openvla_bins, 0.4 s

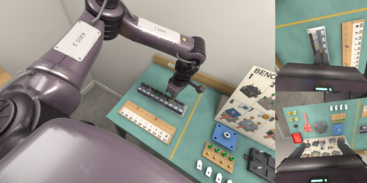R 533 124 303, 0 58 81, -82 -47 33, 110. L 181 27 657, 0 58 81, -76 53 -38, 4. Base. Head 35 54. Camera 642, 0 -58 -81

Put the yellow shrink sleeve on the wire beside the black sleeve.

128 128 128 128 128 128 255 128 138 143 128 128 128 0 128 128 128 128 128
